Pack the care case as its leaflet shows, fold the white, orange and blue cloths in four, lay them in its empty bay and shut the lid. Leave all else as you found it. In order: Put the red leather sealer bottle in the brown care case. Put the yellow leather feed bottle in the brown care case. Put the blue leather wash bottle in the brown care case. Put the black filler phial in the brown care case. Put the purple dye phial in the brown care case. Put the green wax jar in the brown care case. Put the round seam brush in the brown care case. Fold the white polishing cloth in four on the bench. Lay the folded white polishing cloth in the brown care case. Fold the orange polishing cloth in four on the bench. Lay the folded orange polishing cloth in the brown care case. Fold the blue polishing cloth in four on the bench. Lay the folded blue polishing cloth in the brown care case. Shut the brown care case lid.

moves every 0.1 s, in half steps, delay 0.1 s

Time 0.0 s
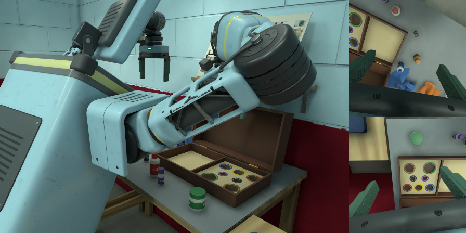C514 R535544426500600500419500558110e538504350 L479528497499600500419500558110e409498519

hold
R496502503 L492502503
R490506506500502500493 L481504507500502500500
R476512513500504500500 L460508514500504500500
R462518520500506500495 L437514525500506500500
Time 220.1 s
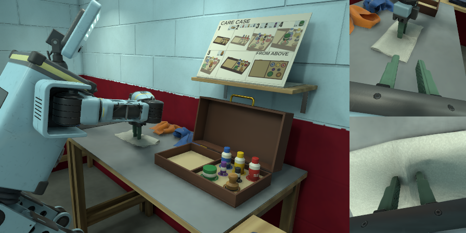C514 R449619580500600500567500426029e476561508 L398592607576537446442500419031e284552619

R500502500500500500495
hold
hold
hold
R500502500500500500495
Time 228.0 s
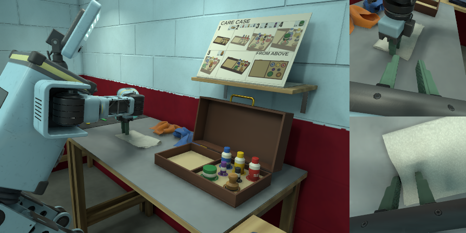C514 R430619597504600496567494426024e454558526 L398592607576537446442500419031e284552619

R502502496498500499496
R502500496499500497500
R504500497499500497495
R504502497498500499500
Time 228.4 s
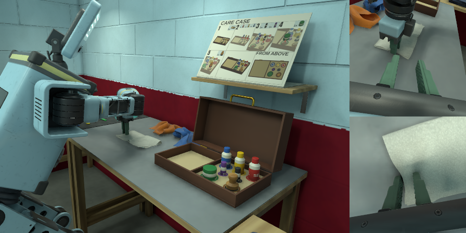C514 R431619596505600495567493426015e454558526 L398592607576537446442500419031e284552619

R504502495496500498496
R504500495497500496500
R504502497495500496497
R504502497495500496500
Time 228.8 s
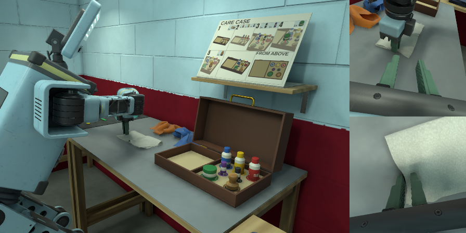C514 R431618595507600493567490426010e453558527 L398592607576537446442500419031e284552619

R502504496495500496497
R504504495 L500500500
R504506495498500499497
R504506495
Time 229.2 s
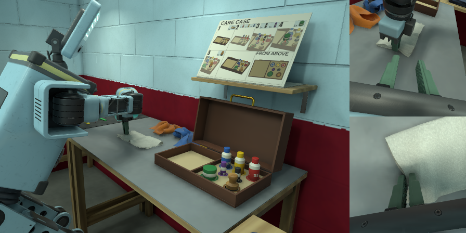C514 R432618595509599491566487426005e453557527 L398591607576537446442500419031e284552619

hold
hold
R501512498498500499497
hold
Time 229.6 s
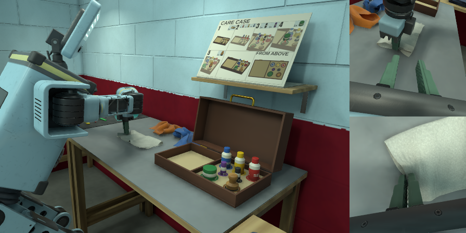C514 R432617595510599490566486426004e453557528 L398592607576537446442500419031e284552619

hold
R499508497
R499502497
R502492496
